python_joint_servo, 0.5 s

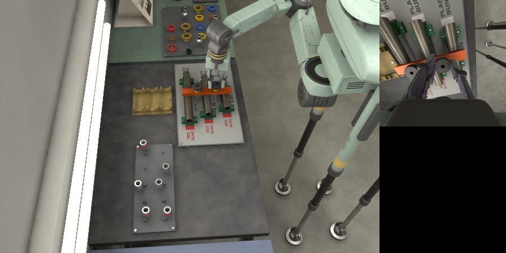R joints 93 109 -76 125 -66 91 -40, 552 -167 100, -2 -1 -100, -96 27 1, 34. Torso joints 618. Base. Camera 717 838 1165, -3 -60 -80, -100 6 -1
arm.servo_j([1.629, 1.904, -1.323, 2.181, -1.156, 1.594, -0.705])
arm.gripper.move(0.034)
torso.move(0.618)
base.move(0.000, 0.000, 0.000)

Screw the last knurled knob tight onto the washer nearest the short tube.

arm.servo_j([1.617, 1.910, -1.331, 2.178, -1.156, 1.582, 0.430])
arm.gripper.move(0.000)
torso.move(0.620)
